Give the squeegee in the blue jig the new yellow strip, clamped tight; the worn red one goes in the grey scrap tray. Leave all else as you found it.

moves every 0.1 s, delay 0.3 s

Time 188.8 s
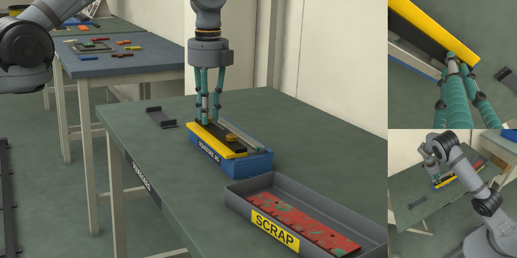C520 R507596533500600500404500472025e464497502

R501500500500511500500
R500500500500514500500
R500500500500514500500
R500500500500515500500
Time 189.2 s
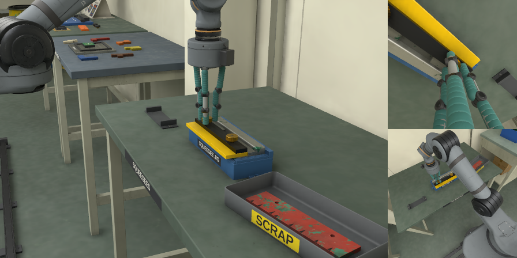C520 R507596533500600500404500473025e464497502

R500500500500514500500
R500500500500509500500
hold
hold
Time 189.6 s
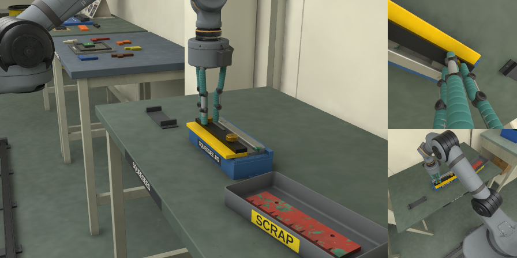C520 R507596533500600500400500491025e464497502

R500500500500502500515
hold
hold
hold
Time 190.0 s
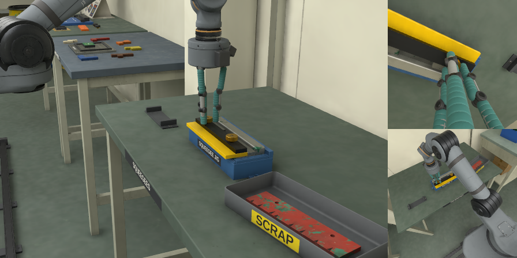C520 R507596533500600500400500498025e464497502

R500498500
R500491500
R500482500500500500540
R498473499
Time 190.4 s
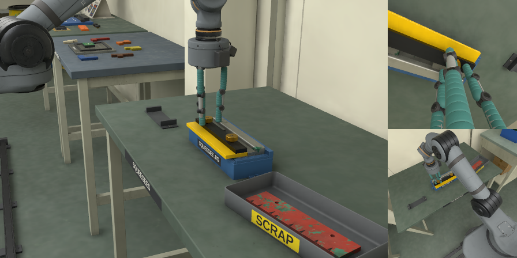C520 R507596533500600500400500500040e464497502

R496466497
R489461493
R481460489
R474464485
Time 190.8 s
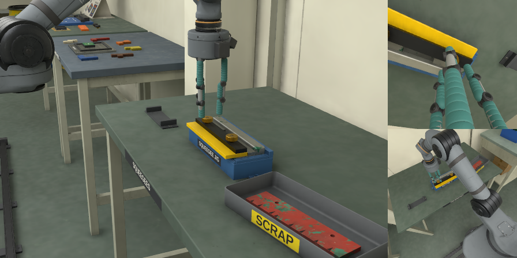C520 R507590533500600500400500500045e462494501

R472471483
R477479485
R484486489
R492494494
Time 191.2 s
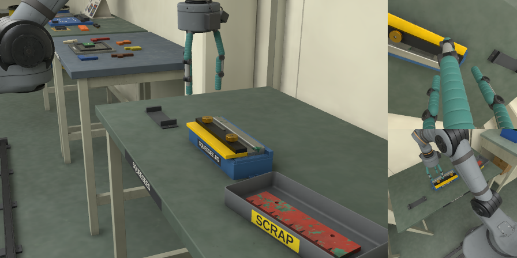C520 R500572529501600500400501500080e453483495

R497499498
hold
hold
hold
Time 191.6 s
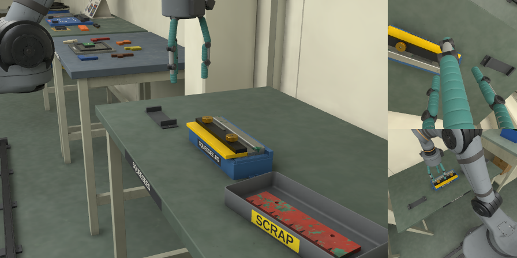C520 R492565524501600500400501500080e446477490

hold
hold
hold
hold
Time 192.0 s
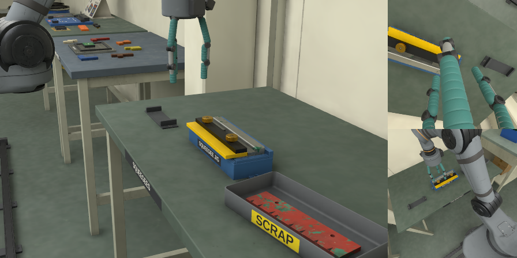C520 R492566524500600500400500500080e446477491

hold
hold
hold
hold
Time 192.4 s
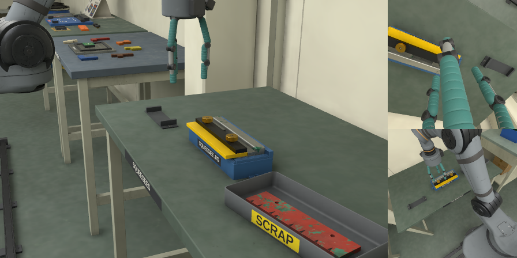C520 R492566524500600500400500500080e446478491

hold
hold
hold
hold
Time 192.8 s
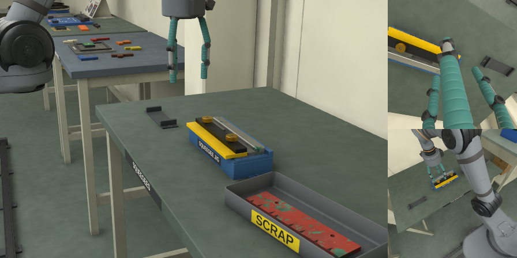C520 R492566524500600500400500500080e446478491

done
